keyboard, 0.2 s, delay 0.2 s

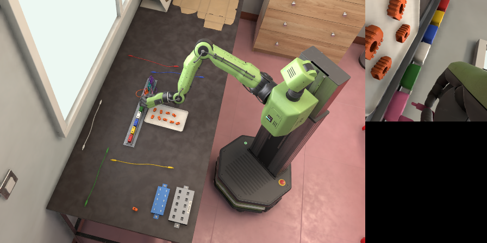R -105 1600 1160, -72 33 62, -65 0 -76, 0, tips 18 38 106, 18 56 108, 7 45 62, -10 43 55. Base. Camera 1669, 6 84 53, 100 -7 0

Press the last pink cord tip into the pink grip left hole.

> d1 f3
